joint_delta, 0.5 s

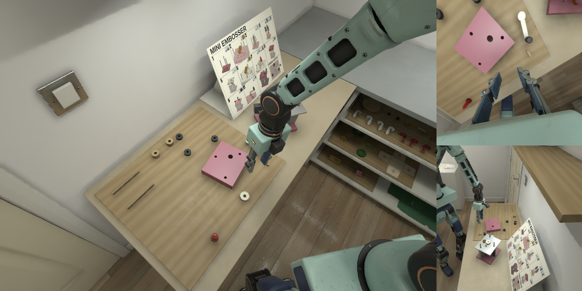R joints -15 31 7 125 -10 25 11, 393 142 114, 0 -1 -100, 34 -94 1, 46. Torso joints 432. Base. Camera 68 356 743, 54 -14 -83, -18 -98 4

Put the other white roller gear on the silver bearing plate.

R352555449558534386667500 B500500500
